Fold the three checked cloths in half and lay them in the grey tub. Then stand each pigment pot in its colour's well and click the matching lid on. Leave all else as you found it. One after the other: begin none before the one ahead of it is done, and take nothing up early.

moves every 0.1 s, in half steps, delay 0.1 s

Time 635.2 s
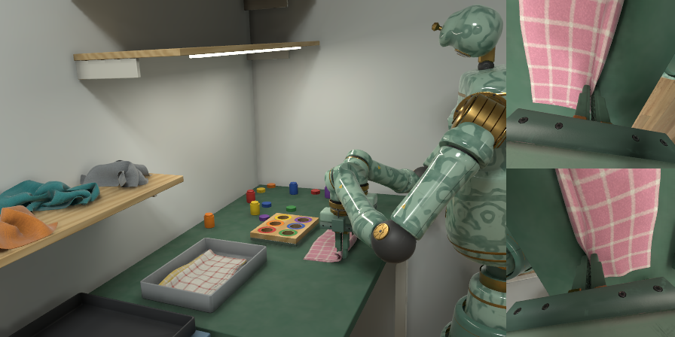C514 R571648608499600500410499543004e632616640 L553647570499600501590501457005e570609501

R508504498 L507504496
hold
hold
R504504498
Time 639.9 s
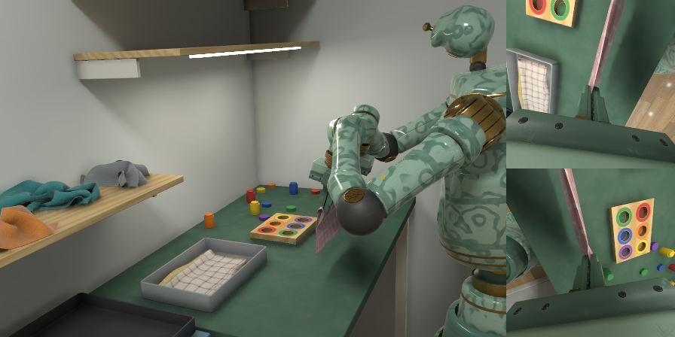C514 R555610593474596512414471541002e600589644 L538610555474596513586529459002e547585481

B524544500
B525547500
B526549500
B526549500
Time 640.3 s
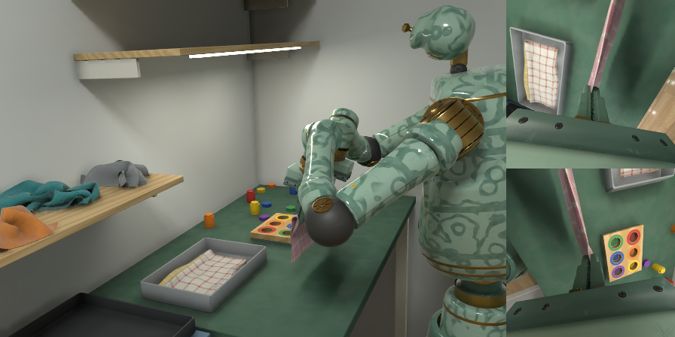C514 R538610580474596512414471541002e582589632 L520610542474596513586529459002e529585469

B526548500
B525546500
B523543500
B521539500
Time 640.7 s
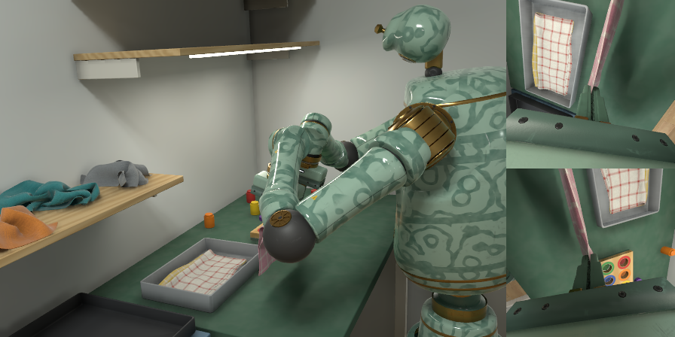C514 R519610566474596512414471541002e563589617 L501610528474596513586529459002e510585455

B519534501
B515528500
B511521500
B507514500
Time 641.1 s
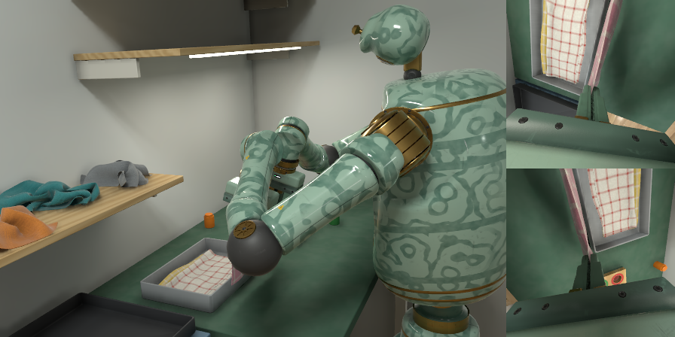C514 R504611555474596513413471541002e549589607 L487610518474596513586529459002e496585444

B504507500
hold
hold
hold
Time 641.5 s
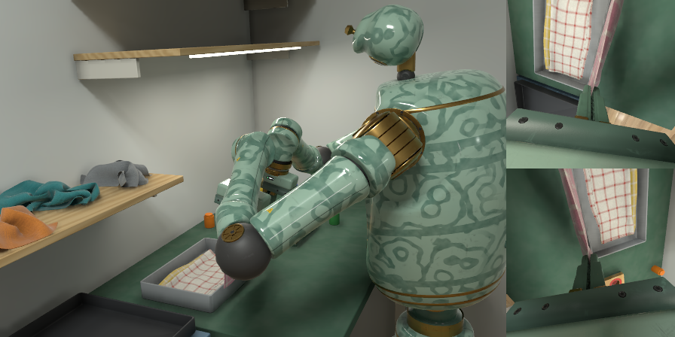C514 R501610553474596512414471541002e545589605 L483610515474596513586529459002e493585442

hold
hold
hold
R496502502 L496502502
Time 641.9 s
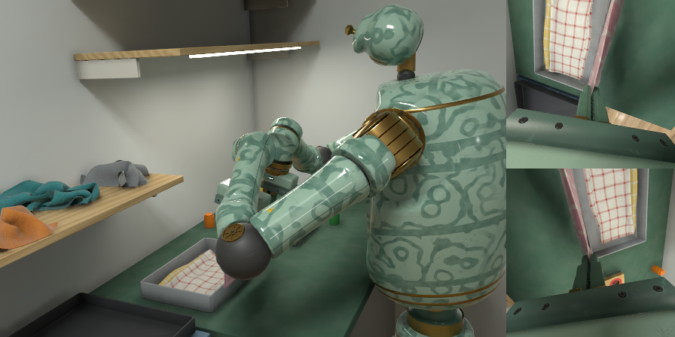C514 R501610553474596512414471541002e545589605 L483610515474596513586529459002e493585442

R490506503 L490506503
R481512507 L480512505
R472518512 L471518510
R468520512 L468520512
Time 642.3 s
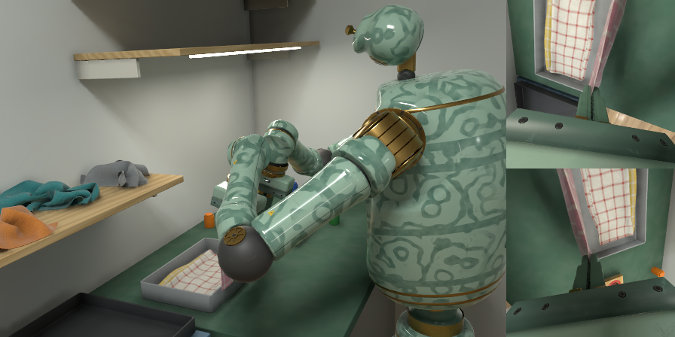C514 R498613554474596512413471541002e546590604 L480612516474596513586529459002e493587443

R466522513 L466520513
R467522514502500504500 L467522514500500504500
R467522514503500505500 L467522514501500506500e516534519
R467522514503500505500 L467522514503500505500e517536521
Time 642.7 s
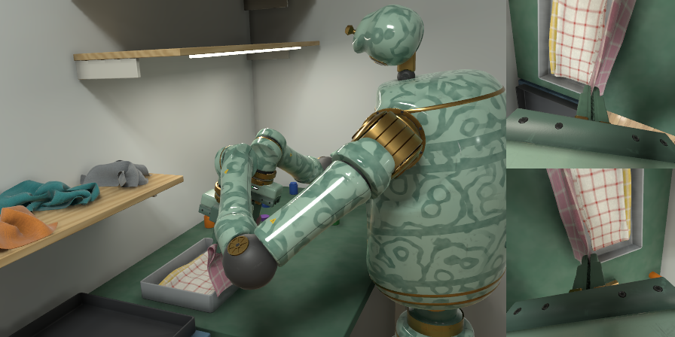C514 R491618557473596513414470541002e548595600 L473617520473595512586530459002e495591446

R467522514503500505500 L469524513503500505500
R468524516503500505500e509518487 L470524515503500505500
R468524516501500506500e511516486 L470524515503500505500
R469524513501500506500e514522475 L470524515503500505500
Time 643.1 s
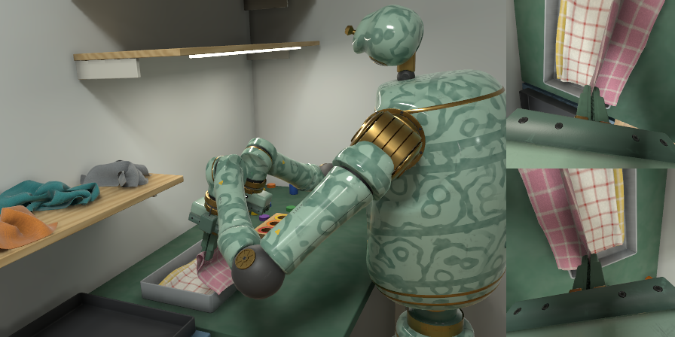C514 R483623561471595514415467540002e550599596 L466623523471595514585532459002e498598450

R471526513503500505500e515526468 L470526515504500507500
R471528513504500507500 L471528514
R471530513504500507500 L473530513503500505500
R473528513503500505500 L473530513504500507500
